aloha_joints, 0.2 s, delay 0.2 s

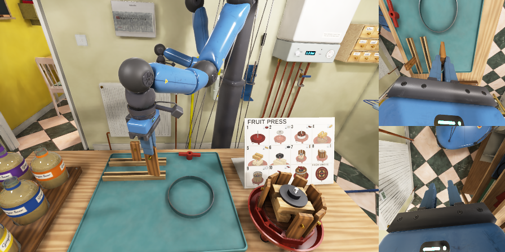R joints 14 -22 133 0 -111 -14, 284 -267 199, 0 0 -100, 0 100 0, 30. L joints 32 40 68 1 -113 -69, 549 509 277, -7 -6 -100, 59 80 -9, 11. Torso joints 829. Base. Camera 625 925 617, -37 -76 -53, -91 41 5
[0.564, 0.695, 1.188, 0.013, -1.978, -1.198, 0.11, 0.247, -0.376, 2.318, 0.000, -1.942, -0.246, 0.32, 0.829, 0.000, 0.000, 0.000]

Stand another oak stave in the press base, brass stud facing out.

[0.744, 0.649, 1.222, -0.039, -1.965, -1.561, 0.00, 0.247, -0.377, 2.319, 0.000, -1.943, -0.247, 0.32, 0.829, 0.000, 0.000, 0.000]
